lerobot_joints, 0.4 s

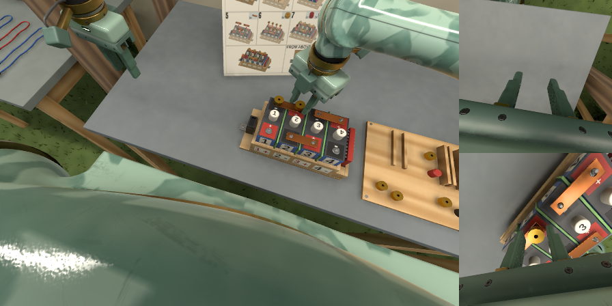R joints 92 22 -92 97 119 -105 -35, 459 -60 113, -1 0 -100, -60 -80 0, 35. L joints 91 80 -80 124 129 -115 74, 373 368 174, 0 0 -100, 13 99 0, 42. Torso joints 345. Base. Head 19 68. Camera 118 19 498, 36 12 -92, 32 -95 0
{"right_j1.pos": 92.0, "right_j2.pos": 21.9, "right_j3.pos": -92.3, "right_j4.pos": 97.4, "right_j5.pos": 118.6, "right_j6.pos": -104.9, "right_j7.pos": -34.7, "right_grip.pos": 31, "left_j1.pos": 90.8, "left_j2.pos": 80.1, "left_j3.pos": -80.4, "left_j4.pos": 123.6, "left_j5.pos": 129.3, "left_j6.pos": -115.0, "left_j7.pos": 73.9, "left_grip.pos": 39, "t1.pos": 344.6, "forward.pos": 0.0, "left.pos": 0.0, "turn_left.pos": 0.0, "pan.pos": 18.9, "tilt.pos": 67.5}

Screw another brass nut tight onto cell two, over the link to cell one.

{"right_j1.pos": 86.2, "right_j2.pos": 21.7, "right_j3.pos": -84.9, "right_j4.pos": 97.6, "right_j5.pos": 117.9, "right_j6.pos": -113.2, "right_j7.pos": -82.9, "right_grip.pos": 31, "left_j1.pos": 90.8, "left_j2.pos": 80.1, "left_j3.pos": -80.4, "left_j4.pos": 123.5, "left_j5.pos": 129.3, "left_j6.pos": -115.0, "left_j7.pos": 73.9, "left_grip.pos": 39, "t1.pos": 344.6, "forward.pos": 0.0, "left.pos": 0.0, "turn_left.pos": 0.0, "pan.pos": 18.9, "tilt.pos": 67.5}
